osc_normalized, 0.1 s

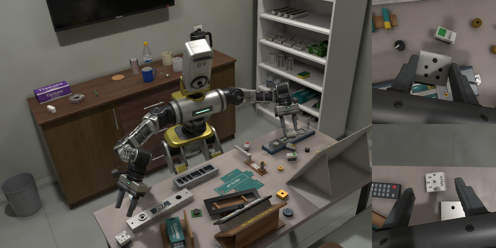R 556 -544 145, 24 -54 -81, -92 -38 -3, 61. L 388 343 115, 56 -14 -82, -25 -97 0, 46. Base. Camera 1563 -636 1084, -80 30 -52, 39 91 -9

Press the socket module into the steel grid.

[0.021, -0.025, -0.014, 0.005, 0.005, -0.025, -0.11, -0.005, -0.078, 0.004, 0.015, 0.010, 0.018, 0.34, 0.000, 0.000, 0.000]
